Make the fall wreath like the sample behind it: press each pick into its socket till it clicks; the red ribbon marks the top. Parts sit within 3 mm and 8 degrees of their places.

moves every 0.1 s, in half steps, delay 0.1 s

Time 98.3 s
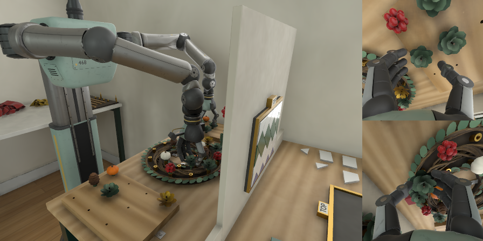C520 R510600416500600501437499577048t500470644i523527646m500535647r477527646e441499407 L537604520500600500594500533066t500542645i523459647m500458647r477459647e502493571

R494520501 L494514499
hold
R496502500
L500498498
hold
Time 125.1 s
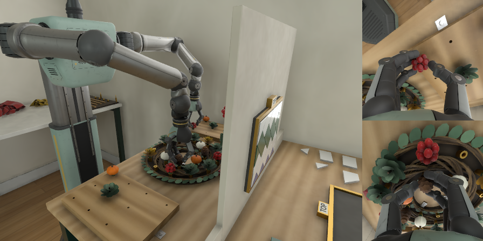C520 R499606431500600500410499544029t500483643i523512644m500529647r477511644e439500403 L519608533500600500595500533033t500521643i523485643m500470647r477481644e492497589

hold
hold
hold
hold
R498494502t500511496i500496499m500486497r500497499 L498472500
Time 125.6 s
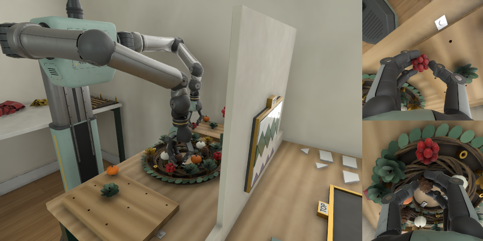C520 R499606431500600500410500544029t500483643i523512644m500529647r477511644e439500402 L519608533500600500594500533033t500521643i523486644m500470647r477482645e492496589

R498498502t500500499i500499500m500499500r500500501 L496446500
Rt500499500i500501500m500501500r500501500 L494422495
L489414487
Rt500499500i500501500m500501500r500501500 L478422459
R498492500i500501500r500502500 L463440432
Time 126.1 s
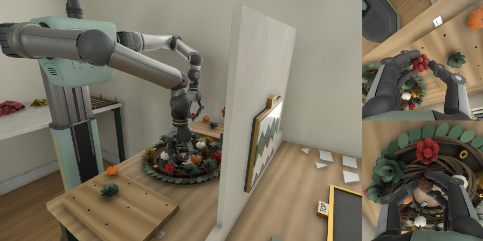C520 R499606431500600500410500544033t500481643i523513644m500531648r477512644e439500403 L518591530500600499594500533033t500522643i523486644m500471647r477483645e489493592

R498472500t500495500i500506500m500504500r500506500 L453468412
R494448499t500490501i500516501m500507499r500517501e501462494 L446488404e547484421
R483432490t500487502i500520502m500509499r500521502 L444496403e548482411
R466430478500498500500t500496501i500507501m500498499r500508501 L446498404e543488404
R442450457500494500500t500496501i500503501m500498500r500503501 L453504416
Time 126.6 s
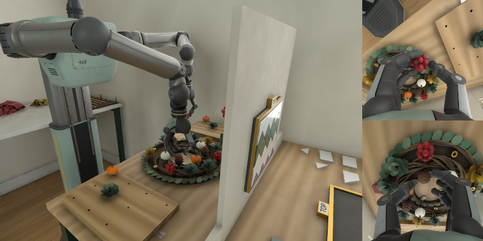C520 R498595430500600500410500544050t500471644i523529646m500539647r477529646e438492400 L506585506501600500594499533033t500522643i523486644m500471647r477483645e499488576

R418478441500492500500t500495501i500503501m500501500r500503501 L461510433500500502500
R411490434500490500500t500491501i500508501m500507500r500508501 L475512455
R407498433500490502500t500489500i500510500m500510500r500510500 L484518476
R411498434500490502500t500490500i500509500r500509500e433488430 L493512493
R409500434500490502500m500504500e425486431
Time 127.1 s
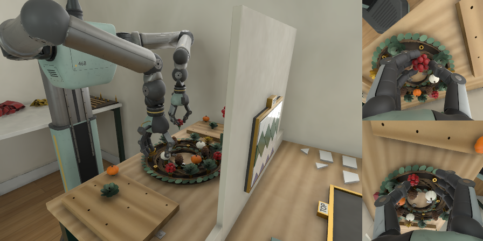C520 R476590413501600500407501536063t500462645i523537647m500543647r477537647e423486378 L499589493500600500594500533033t500522643i523486644m500471647r477483645e505489560

R407500433500488500500m500500499e420488437
R409500432500488500500e414492440 L498498500
R411500434502490500500m500498500e415494450
R413504434500490502500m500498500
R425510446500490502500m500497501
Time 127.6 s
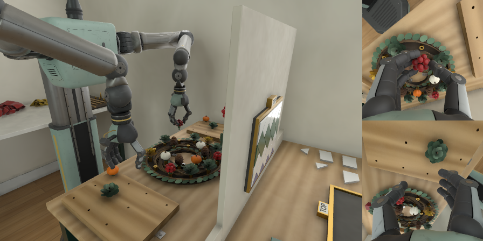C520 R452591395501600500403501526069t500458645i523541647m500544646r477541647e399482361 L499589493500600500594500533033t500522643i523486644m500471647r477483645e505489560

R444518460500490500500m500498500
R464526476500492500500 Lt500477491m500529490
R483526488500494502500
R494516497
hold
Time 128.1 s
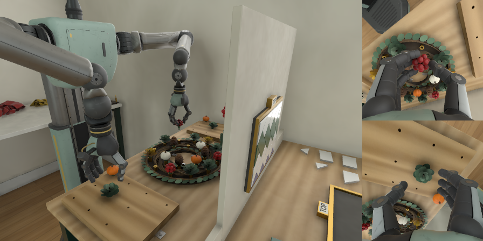C520 R442596386500600500402500519066t500457645i523541647m500541647r477541647e387485355 L499589493500600500594500533033t500522643i523486644m500471647r477483645e505489560

hold
R498498502
hold
Lt500478491i500504499m500528490
hold
R500500502 L500500502
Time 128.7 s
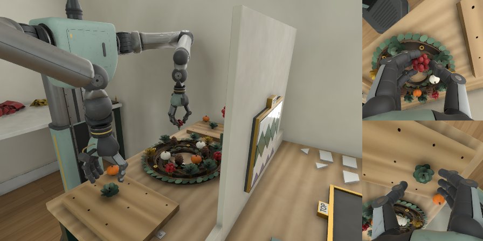C520 R442597386500600500402500519066t500457645i523541647m500541647r477541647e387485355 L499589493500600500594500533033t500522643i523486644m500471647r477483645e505489560

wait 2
L498498502
R498498502
R498510502 L498516502
R498530502e504532498 L500550502
R498542500e504546498 L500566502
